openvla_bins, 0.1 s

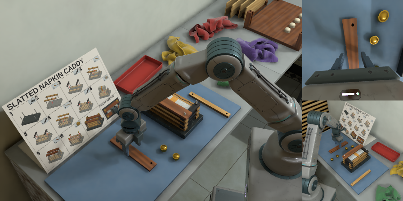R -71 177 1261, 0 69 73, 66 -55 52, 54. Base. Camera 1091, 0 -68 -73

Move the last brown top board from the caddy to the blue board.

132 113 119 128 128 128 125 128 128 128
